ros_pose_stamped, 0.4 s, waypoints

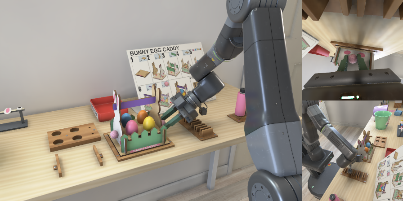R 538 33 829, 17 77 -61, -97 1 -26, 28. Base. Camera -161 417 1269, 83 -39 -40, -43 -90 1
pose: {position: {x: 0.5379, y: 0.0326, z: 0.8294}, orientation: {x: -0.671, y: 0.596, z: 0.216, w: 0.384}}
gripper: {position: 0.0279}
base: {forward: 0.0000, left: 0.0000, turn_left: 0.000}

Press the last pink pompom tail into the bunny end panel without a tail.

pose: {position: {x: 0.5376, y: 0.0441, z: 0.8298}, orientation: {x: -0.672, y: 0.592, z: 0.220, w: 0.386}}
gripper: {position: 0.0000}
base: {forward: 0.0000, left: -0.0001, turn_left: 0.000}
